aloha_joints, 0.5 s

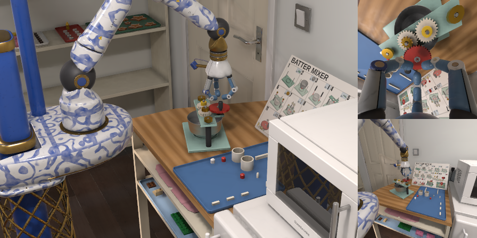R joints 1 30 -8 100 5 50 -24, 529 -62 965, 0 -1 -100, 98 22 0, 20, tips 0 -18 132, 16 9 133, -15 9 132. Torso joints 564. Base. Camera -266 -1564 1753, 35 82 -45, 91 -41 -4
[0.026, 0.531, -0.134, 1.742, 0.079, 0.871, -0.414, 0.14, 0.000, -0.018, 0.132, 0.016, 0.009, 0.133, -0.015, 0.009, 0.132, 0.564, 0.000, 0.000, 0.000]

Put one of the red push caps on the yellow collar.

[0.024, 0.499, -0.137, 1.720, 0.072, 0.927, -0.409, 0.14, 0.000, -0.018, 0.133, 0.016, 0.009, 0.132, -0.015, 0.010, 0.133, 0.564, 0.000, 0.000, 0.000]
